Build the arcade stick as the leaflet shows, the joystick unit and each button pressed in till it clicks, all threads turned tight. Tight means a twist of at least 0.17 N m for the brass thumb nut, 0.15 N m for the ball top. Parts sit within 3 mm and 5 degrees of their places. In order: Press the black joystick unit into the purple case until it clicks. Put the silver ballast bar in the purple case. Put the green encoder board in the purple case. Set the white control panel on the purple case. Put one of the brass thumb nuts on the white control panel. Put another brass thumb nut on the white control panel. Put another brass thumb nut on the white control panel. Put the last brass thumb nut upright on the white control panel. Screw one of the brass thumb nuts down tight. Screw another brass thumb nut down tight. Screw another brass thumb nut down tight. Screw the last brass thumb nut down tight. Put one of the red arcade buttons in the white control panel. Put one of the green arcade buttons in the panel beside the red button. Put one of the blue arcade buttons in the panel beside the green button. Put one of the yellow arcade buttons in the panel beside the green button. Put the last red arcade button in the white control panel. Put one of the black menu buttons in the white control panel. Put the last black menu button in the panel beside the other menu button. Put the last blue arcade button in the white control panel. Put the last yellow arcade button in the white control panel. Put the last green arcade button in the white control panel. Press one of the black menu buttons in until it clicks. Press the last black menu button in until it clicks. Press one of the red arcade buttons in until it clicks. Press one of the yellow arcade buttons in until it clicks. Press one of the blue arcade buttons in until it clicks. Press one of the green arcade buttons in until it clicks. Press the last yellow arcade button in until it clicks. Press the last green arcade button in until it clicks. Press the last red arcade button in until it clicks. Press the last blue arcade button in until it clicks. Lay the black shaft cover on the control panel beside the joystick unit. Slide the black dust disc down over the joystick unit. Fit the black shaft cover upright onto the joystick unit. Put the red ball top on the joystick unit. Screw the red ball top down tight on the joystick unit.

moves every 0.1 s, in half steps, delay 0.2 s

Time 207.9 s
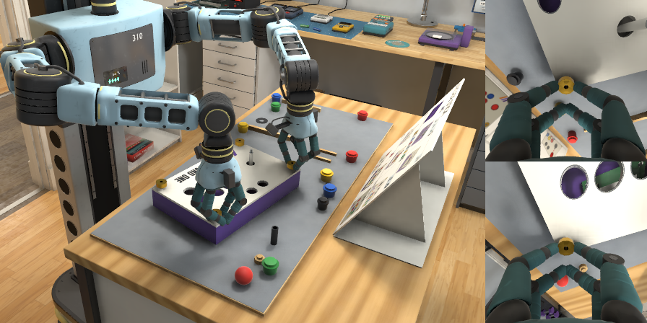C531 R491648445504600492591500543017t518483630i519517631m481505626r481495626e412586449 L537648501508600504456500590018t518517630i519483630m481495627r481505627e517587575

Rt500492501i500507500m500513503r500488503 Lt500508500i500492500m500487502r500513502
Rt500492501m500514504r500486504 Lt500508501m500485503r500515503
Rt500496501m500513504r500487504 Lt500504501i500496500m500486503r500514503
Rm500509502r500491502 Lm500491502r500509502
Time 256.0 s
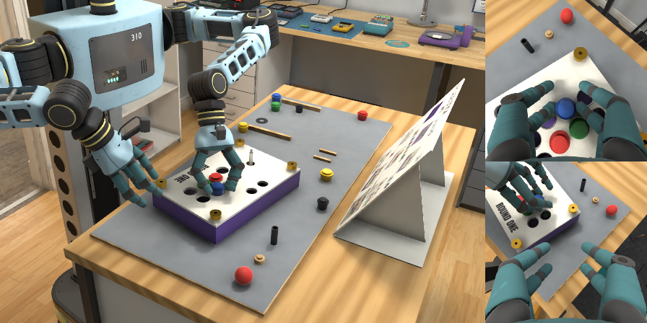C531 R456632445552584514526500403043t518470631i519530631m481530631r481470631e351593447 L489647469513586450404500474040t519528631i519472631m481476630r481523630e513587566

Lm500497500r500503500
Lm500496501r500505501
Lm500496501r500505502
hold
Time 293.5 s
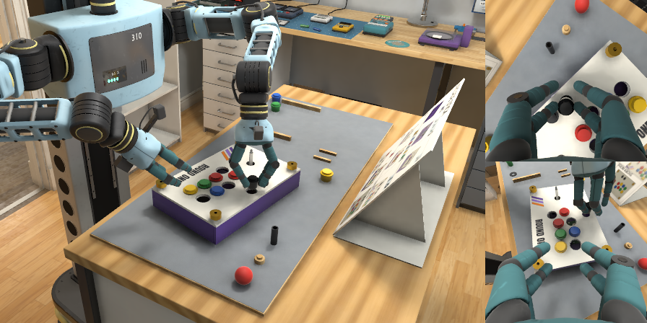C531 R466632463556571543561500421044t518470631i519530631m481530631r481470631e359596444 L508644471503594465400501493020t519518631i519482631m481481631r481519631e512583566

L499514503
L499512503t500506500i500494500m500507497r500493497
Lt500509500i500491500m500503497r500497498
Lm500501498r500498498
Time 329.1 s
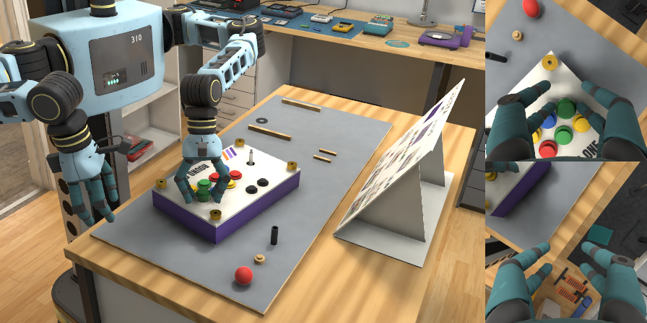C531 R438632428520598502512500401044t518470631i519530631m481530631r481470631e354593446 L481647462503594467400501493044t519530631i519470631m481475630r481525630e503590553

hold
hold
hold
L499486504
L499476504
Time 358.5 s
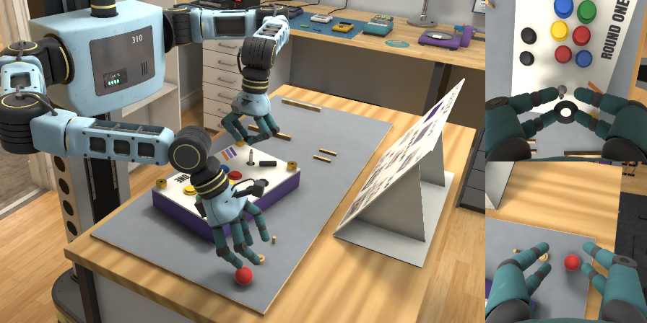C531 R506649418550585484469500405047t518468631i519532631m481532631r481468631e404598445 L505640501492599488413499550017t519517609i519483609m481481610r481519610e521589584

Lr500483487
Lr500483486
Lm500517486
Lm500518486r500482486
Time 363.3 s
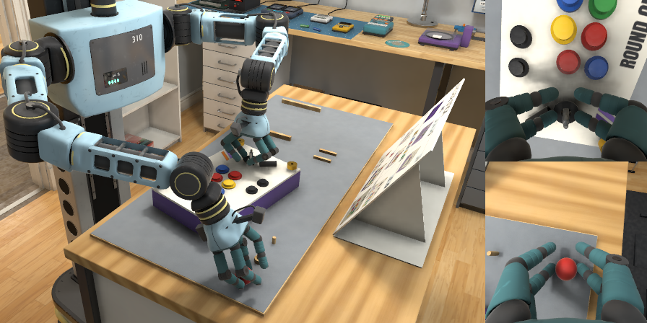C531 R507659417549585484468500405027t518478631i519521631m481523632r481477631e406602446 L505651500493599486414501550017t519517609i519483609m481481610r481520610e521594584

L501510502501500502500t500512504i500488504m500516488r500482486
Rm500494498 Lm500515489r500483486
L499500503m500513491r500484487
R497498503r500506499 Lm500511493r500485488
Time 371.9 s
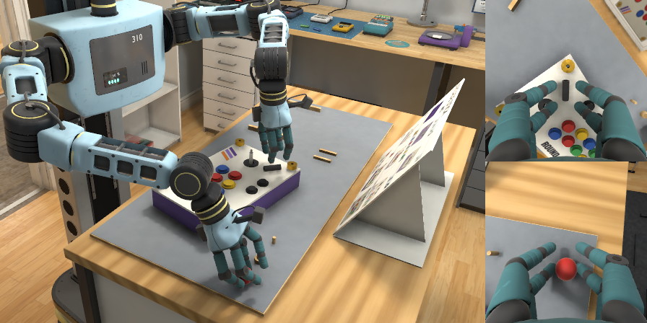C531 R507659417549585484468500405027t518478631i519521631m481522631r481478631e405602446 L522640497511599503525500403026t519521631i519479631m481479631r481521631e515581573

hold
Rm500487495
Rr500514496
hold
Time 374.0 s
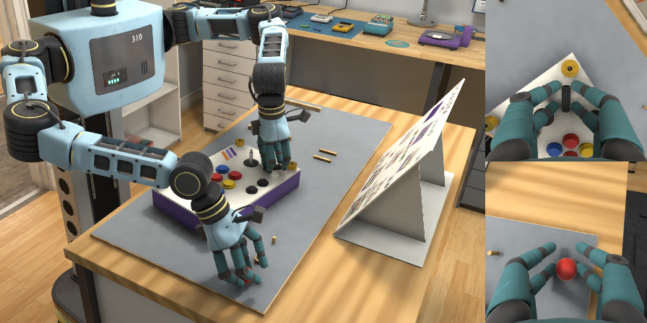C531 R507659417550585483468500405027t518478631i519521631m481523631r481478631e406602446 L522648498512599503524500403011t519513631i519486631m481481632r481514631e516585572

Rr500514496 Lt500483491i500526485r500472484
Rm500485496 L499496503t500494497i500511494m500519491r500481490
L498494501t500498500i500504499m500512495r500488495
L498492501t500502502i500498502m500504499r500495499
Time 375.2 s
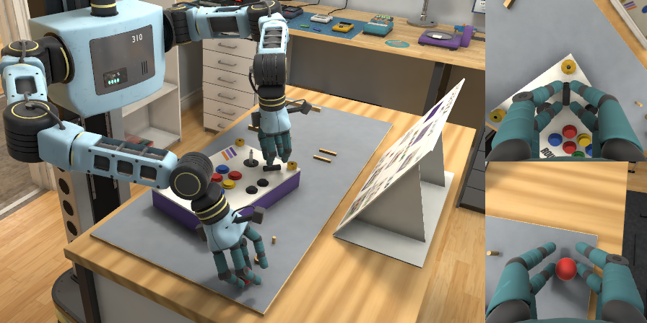C531 R507659417549585484468500405027t518478631i519521631m481522631r481478631e405602446 L522642497512599503524500403008t519512631i519488631m481487631r481513631e515582573

hold
hold
hold
hold
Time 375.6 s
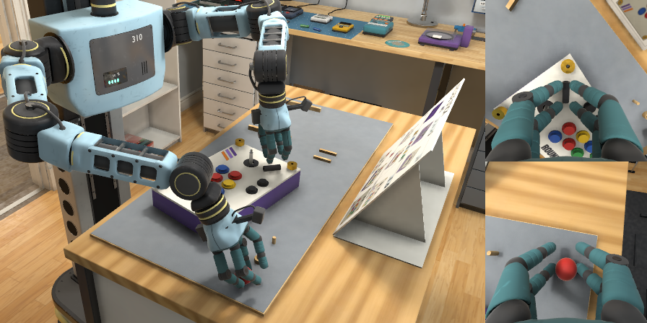C531 R507659417549585484468500405027t518478631i519521631m481522631r481478631e405602446 L522641497512599503524500403008t519512631i519488631m481487631r481513631e515582573

Rm500485495 Lt500503501i500497501m500497501r500502501
Lt500516504i500484504m500485504r500515504
Lt500535504i500465504m500465504r500534504
Lt500545500i500453500m500453500r500546500
Rr500515495 Lt500539496i500458497m500458496r500542496
Lm500473495r500527495
Rm500485494
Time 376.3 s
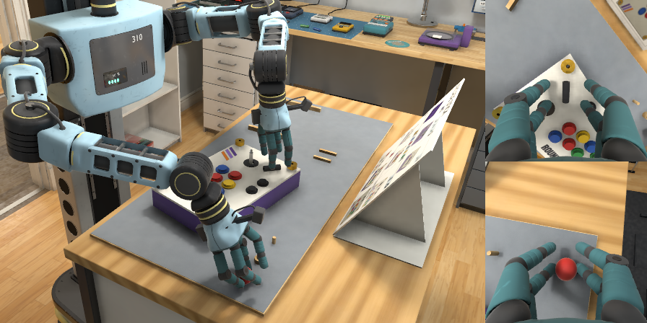C531 R507659417549585484468500405027t518478631i519521631m481522631r481478631e405602446 L522641497512599503524500403080t519550635i519453635m481453636r481546636e515582573

Li500495498
hold
Lt500488500i500511500m500511500r500489500
Li500512500
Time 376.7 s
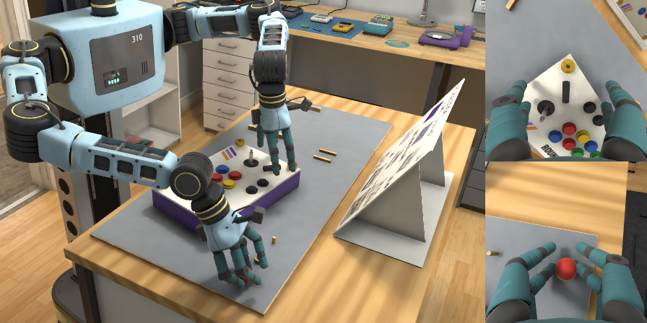C531 R507659417549585484468500405027t518478631i519521631m481522631r481478631e405602446 L522641497512599503524500403112t519565631i519434631m481435631r481565631e515582573

Lt500488500i500511500m500511500r500489500
Rm500485495 Lt500489500i500510499m500510499r500491499
Lt500488496i500510499m500510499r500490499
Lt500490495i500511497m500511497r500490498
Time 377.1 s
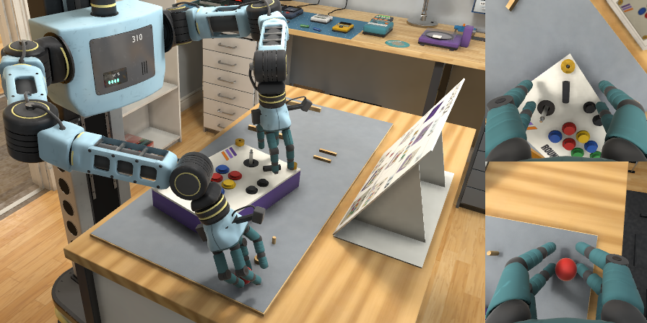C531 R507659417549585484468500405027t518478631i519521631m481522631r481478631e405602446 L522641497512599503524500403091t519553631i519445632m481446632r481554632e515582573

Rm500485496 Lt500495497i500507497m500507497r500491494
Lt500498497i500506495m500506495r500495496
Lt500497499i500506500m500505500r500496501
Rm500485496 Lt500492498i500513499m500513499r500489503
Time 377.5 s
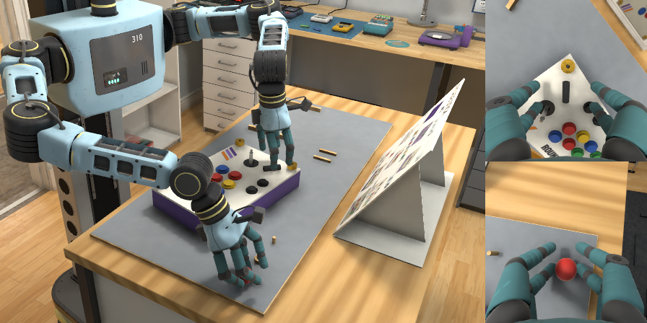C531 R507659417549585484468500405027t518478631i519521631m481522631r481478631e405602446 L522641497512599503524500403069t519542627i519456629m481457629r481543629e515582573

L501502504499500504500t500491489i500512486m500512486r500491490
L506506506498502511500t500488485i500511484m500511484r500488483
L508510505497502514500i500506485m500506485
L506514504t500493491i500505490m500505490r500494488
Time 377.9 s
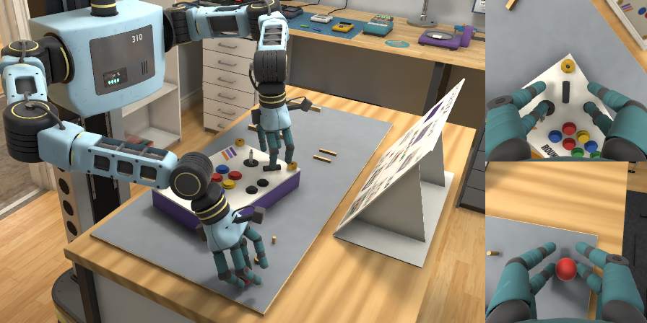C531 R507659417549585484468500405027t518478631i519521631m481522631r481478631e405602446 L522642497510599503524500403048t519533621i519469623m481469623r481534626e516583573

L501514504t500493496i500507494m500507494r500493492
L499514503t500498498i500507497m500507497r500493496
L499514503t500496499i500502498m500502498r500498497
Rm500485495 L499514503i500503499m500503499r500497499
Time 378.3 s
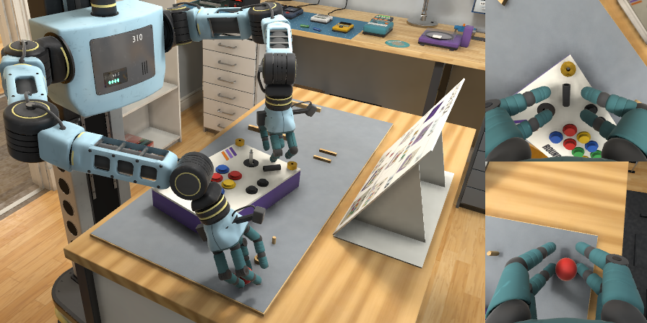C531 R507659417549585484468500405027t518478631i519521631m481522631r481478631e405602446 L523644498505600501523500403031t519523609i519476610m481476610r481525611e516585574

Rr500516495 L499514503t500496498i500505497m500505497r500495497
L499514503t500493496i500511494m500511494r500488494
L499514503t500498500i500503499m500503499r500497499
L499514503t500502502i500497502m500498502r500502502
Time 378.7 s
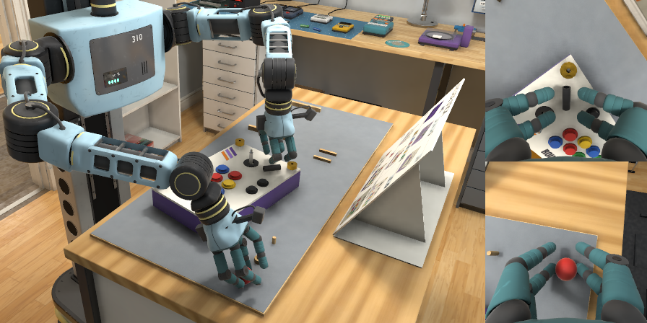C531 R507659417549585484468500405027t518478631i519521631m481522631r481478631e405602446 L523647498505600501523500403024t519520608i519480608m481480608r481521608e517586574

L499514503
L499516503
L499516503i500498501m500498501
L499514503
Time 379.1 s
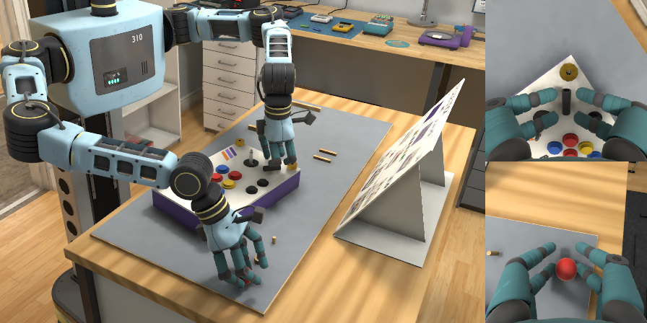C531 R507659417549585484468500405027t518478631i519521631m481522631r481478631e405602446 L523650498505600501523500403024t519520609i519480609m481481609r481520609e517587573

L499514503
L499514503
L499512503
L499508503
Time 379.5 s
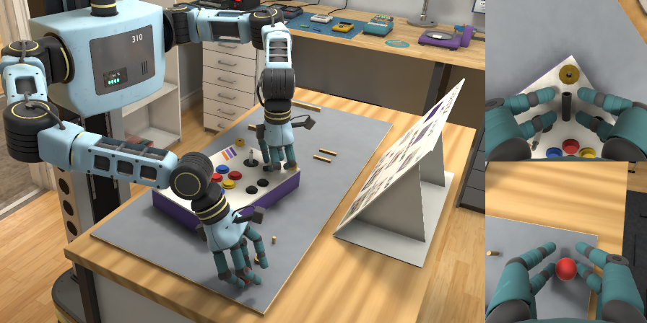C531 R507659417549585484468500405027t518478631i519521631m481522631r481478631e405602446 L523653498505600501523500403025t519521609i519479609m481480609r481521609e517589573

L499504503
L499502503
hold
L499500503
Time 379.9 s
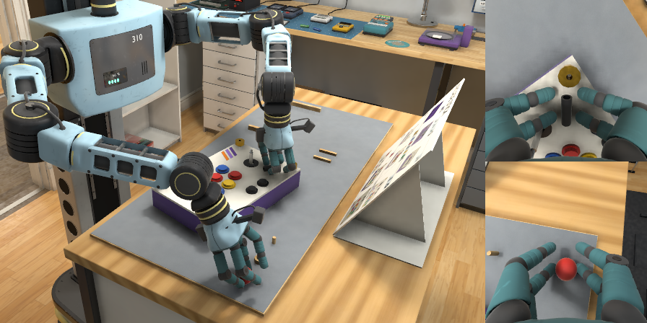C531 R507659417549585484468500405027t518478631i519521631m481522631r481478631e405602446 L523654498505600501523500403025t519521609i519479609m481480609r481521609e517589573

Rr500516494
L499500503
hold
Rm500484495
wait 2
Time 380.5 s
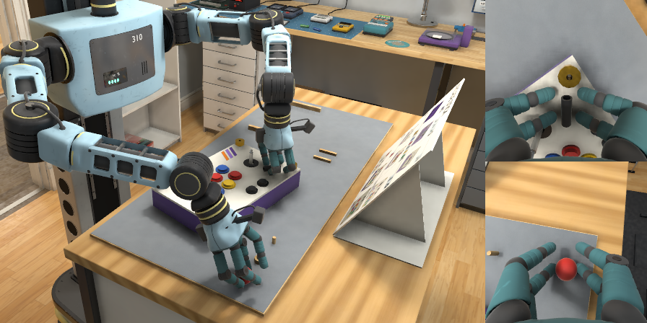C531 R507659417549585484468500405027t518478631i519521631m481522631r481478631e405602446 L523655498505600501523500403025t519521609i519479609m481480609r481521609e517589573

Rr500516495 L499502503
L499506503
Rm500484494
L499506503t500495500i500505500m500505500r500495500
L499506503500500500500
Lt500495500i500505500
Rr500516495 Lt500495500i500505500m500504501r500496501
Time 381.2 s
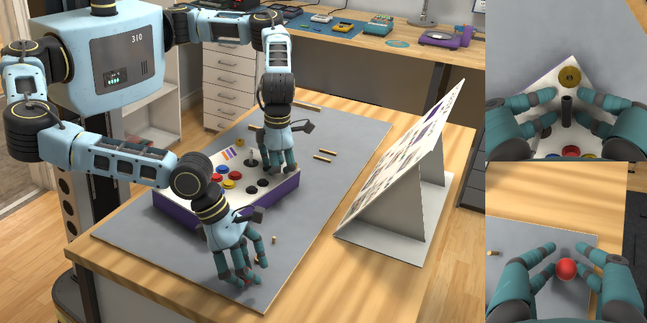C531 R507659417550585484468500405027t518478631i519521631m481522631r481478631e406602446 L523655498505600501523500403019t519518609i519482609m481483608r481518608e517590573

Lt500495500i500505500m500504501r500496501
Rm500484495 Lt500495500i500505500m500504501r500496501
Lt500495500i500505500m500499501r500501501
Lt500495500i500505500
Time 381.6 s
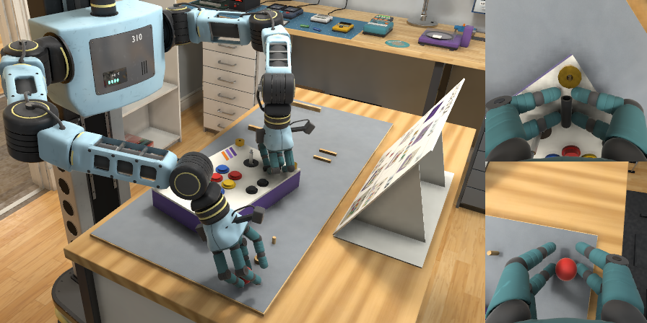C531 R507659417550585484468500405027t518478631i519521631m481522631r481478631e406602446 L523655498504600501523500403008t519512609i519487609m481487608r481514608e517590573

Lt500495500i500505500
Lt500495500i500505500
Lt500500499i500500499m500500501r500500501
Lt500499499i500502498m500502500r500498500
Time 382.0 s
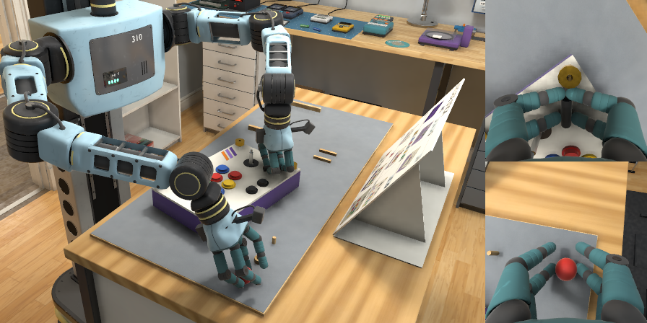C531 R507659417550585484468500405027t518478631i519521631m481522631r481478631e406602446 L523655498505600501523500403000t519506609i519492609m481486608r481514608e517590573

Lt500499498i500503497m500503499r500497499
Lm500504499r500496499
hold
hold
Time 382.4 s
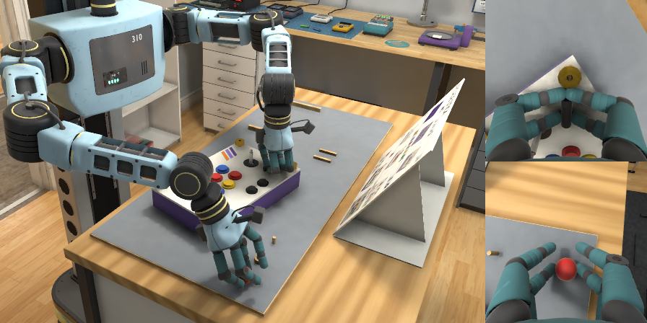C531 R507659417549585484468500405027t518478631i519521631m481522631r481478631e406602446 L523655498505600501523500403000t519506608i519493608m481487607r481513607e517590573

L499498503
L499492503
L499486503
L498480501t499500500i500501499m500501499r500499499
L499482503m500501499r500499499
L499486503
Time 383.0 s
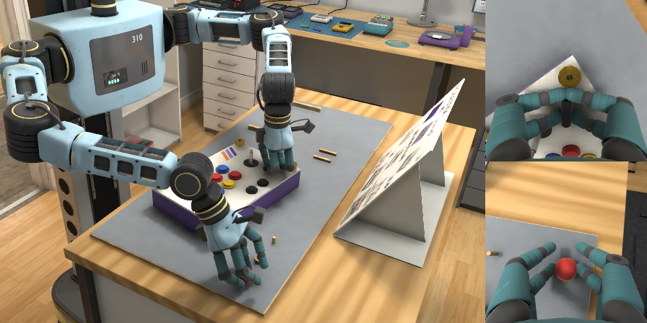C531 R507659417549585484468500405027t518478631i519521631m481522631r481478631e405602446 L523654498505600501523500403000t519506608i519493608m481487608r481514608e517589574

L499492503t500498499i500503498m500503498r500496498
hold
Rm500484496
hold
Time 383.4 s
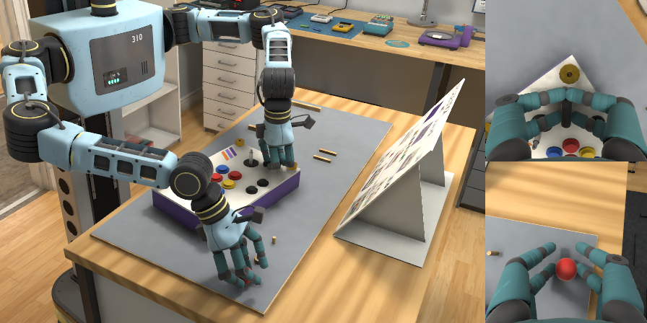C531 R507659417549585484468500405027t518478631i519521631m481522631r481478631e405602446 L523652498505600501523500403000t518506608i519493608m481487608r481514608e517588574

hold
L499490503
Rm500484495 L499484503
L499478503
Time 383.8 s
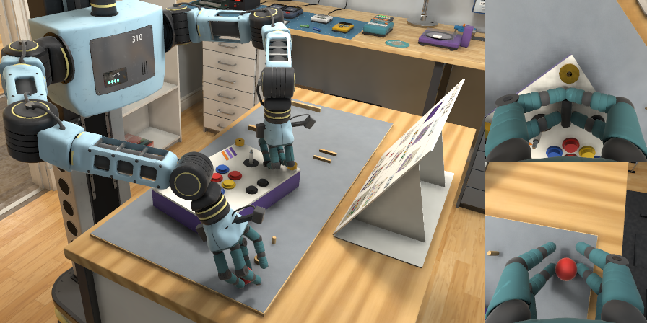C531 R507659417549585484468500405027t518478631i519521631m481522632r481478631e405602446 L523651498505600501523500403000t518506608i519493608m481487608r481513608e517588574

L499476503
L499474503
L499474503
Rm500484494 L498478501500508500500
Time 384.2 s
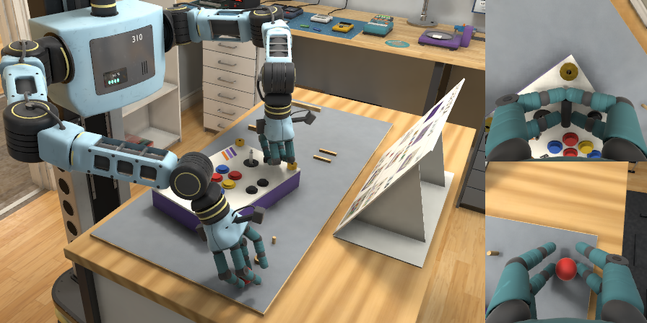C531 R507659417549585484468500405027t518478631i519521631m481522632r481478631e405602446 L523648498505600501523500403000t518506608i519493608m481487608r481513608e517586574

L498482501500516500500
Rr500517495 L496484501500524500500
L494484502500528500500e497490497
L494482500501532496500
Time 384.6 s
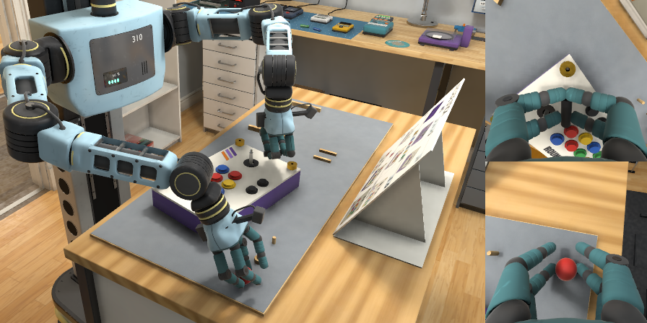C531 R507659417549585484468500405027t518478631i519521631m481522631r481478631e405602446 L523644497505600501517500401000t518506608i519493608m481487608r481513608e517585574

Rr500517495 L494482500499536492500
L494480500500540487500
L492482501498542482500
L492482501496546478500
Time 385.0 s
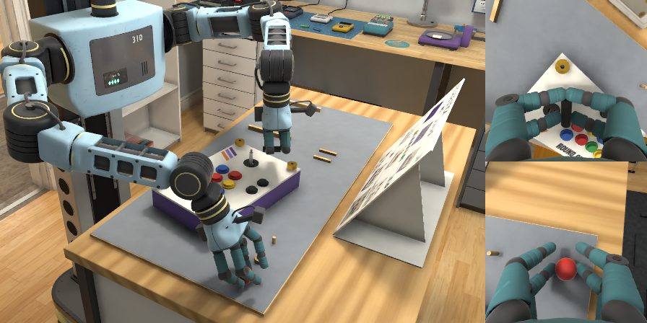C531 R507659417549585484468500405027t518478631i519521631m481522631r481478631e405602446 L522641497508600500496500400000t518506608i519493608m481487608r481513608e516582575

L490484502492548473500
L489486500489550470500
L487486500484552467500
L485486501479554465500
